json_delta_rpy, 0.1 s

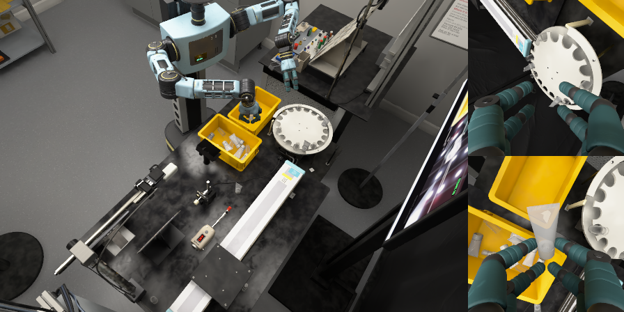R 530 -39 993, -2 22 -98, 69 70 15, 19, tips 18 -18 131, 19 18 131, -19 10 128, -19 -9 128. L 527 209 1042, 72 -24 -65, -47 51 -72, 34, tips 19 25 131, 19 -25 131, -19 -24 131, -19 24 131. Base. Camera 1170 -691 2110, -40 35 -85, 60 80 5

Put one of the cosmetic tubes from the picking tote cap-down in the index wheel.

{"right": {"position": {"x": 6.4, "y": 9.8, "z": 5.5}, "rotation": {"roll": 0.3, "pitch": 2.6, "yaw": -3.2}, "grip": 0.04}, "left": {"position": {"x": 0.3, "y": -5.1, "z": 0.6}, "rotation": {"roll": 6.7, "pitch": -2.7, "yaw": -5.4}}}
